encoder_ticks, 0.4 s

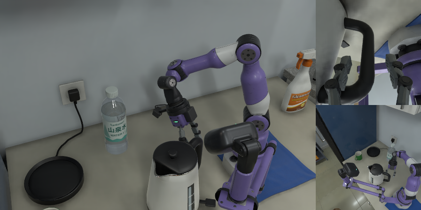R joints -11 10 114 -55 78 -106, 158 109 143, -46 9 -88, -20 -98 0, 51. Camera 3 816 846, 28 -74 -62, -93 -36 1
1927,2157,3342,1422,2933,843,51

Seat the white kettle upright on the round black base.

1928,2229,3399,1441,2890,798,51
